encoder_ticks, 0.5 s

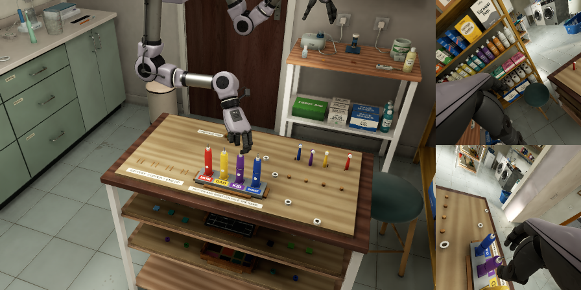R joints -13 7 104 -22 -67 53, 390 -379 198, 0 0 -100, 70 -71 0, 40, tips 15 19 124, 23 75 125, 5 74 126, -11 40 66, -27 37 59. L joints 24 2 120 2 -107 1, 520 278 461, 0 0 -100, -100 0 0, 96, tips 15 12 123, 26 -105 124, 5 -106 125, -16 -106 122, -40 -102 103. Torso joints 781. Base. Camera 679 -1402 953, -28 77 -58, 94 35 0
1906,2129,3235,1800,1280,2647,40,15,19,124,23,75,125,5,74,126,-11,40,66,-27,37,59,2324,2072,3411,2072,830,2060,96,15,12,123,26,-105,124,5,-106,125,-16,-106,122,-40,-102,103,781,0,0,2048

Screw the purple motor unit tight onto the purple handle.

1902,2125,3183,1790,1340,2668,35,15,23,124,22,71,125,5,70,126,-12,40,65,-27,38,59,2325,2072,3411,2072,830,2060,96,15,12,123,26,-105,124,5,-106,125,-16,-106,122,-40,-102,103,781,0,0,2048
